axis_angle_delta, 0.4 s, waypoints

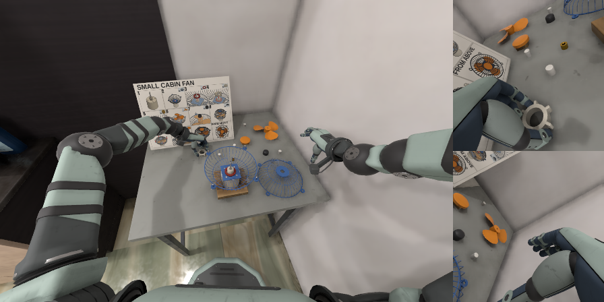R 501 -278 170, 39 -6 -92, 91 17 37, 81, tips 13 -10 103, 18 89 104, 3 89 105, -11 90 102. L 607 128 13, -26 -19 -95, -62 79 1, 23, tips 13 -14 105, 13 -62 105, 5 -37 62, -8 -33 56. Base. Camera 133 2 560, 66 1 -75, 2 -100 0

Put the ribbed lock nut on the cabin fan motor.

right position: 0.0 0.0 0.0
left position: 0.0 0.0 0.0; rotation: -0.01 -0.73 0.68 0.4; gripper: 0.4; thumb: 0.0 -1.4 -0.3; index: 0.1 1.5 -0.3; middle: 0.0 0.0 -0.3; ring: 0.0 0.0 -0.3
